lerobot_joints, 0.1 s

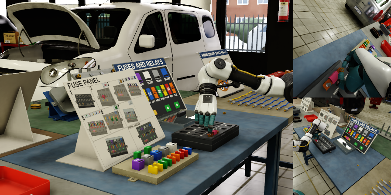R joints 42 17 67 49 -96 -65, 573 -275 59, 0 0 -100, 39 92 0, 7, tips 18 31 106, 18 63 108, 7 44 74, -10 41 64, -22 40 58. Torso joints 398. Base. Camera 1089 1041 457, -21 -96 -19, -98 21 1
{"j1.pos": 42.5, "j2.pos": 17.1, "j3.pos": 67.3, "j4.pos": 48.8, "j5.pos": -96.4, "j6.pos": -65.5, "grip.pos": 7, "thumb_x.pos": 17.6, "thumb_y.pos": 31.4, "thumb_z.pos": 106.0, "index_x.pos": 17.7, "index_y.pos": 62.6, "index_z.pos": 108.2, "middle_x.pos": 6.6, "middle_y.pos": 43.6, "middle_z.pos": 73.8, "ring_x.pos": -10.3, "ring_y.pos": 40.9, "ring_z.pos": 64.2, "little_x.pos": -22.1, "little_y.pos": 39.8, "little_z.pos": 58.4, "t1.pos": 398.4, "forward.pos": 0.0, "left.pos": 0.0, "turn_left.pos": 0.0}

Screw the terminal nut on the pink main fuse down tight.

{"j1.pos": 51.0, "j2.pos": 15.6, "j3.pos": 52.2, "j4.pos": 48.0, "j5.pos": -102.4, "j6.pos": -84.3, "grip.pos": 7, "thumb_x.pos": 18.3, "thumb_y.pos": 31.3, "thumb_z.pos": 106.0, "index_x.pos": 17.4, "index_y.pos": 62.2, "index_z.pos": 108.1, "middle_x.pos": 6.6, "middle_y.pos": 43.7, "middle_z.pos": 74.1, "ring_x.pos": -10.3, "ring_y.pos": 41.1, "ring_z.pos": 65.8, "little_x.pos": -21.8, "little_y.pos": 39.6, "little_z.pos": 58.5, "t1.pos": 398.4, "forward.pos": 0.1, "left.pos": 0.0, "turn_left.pos": 0.0}
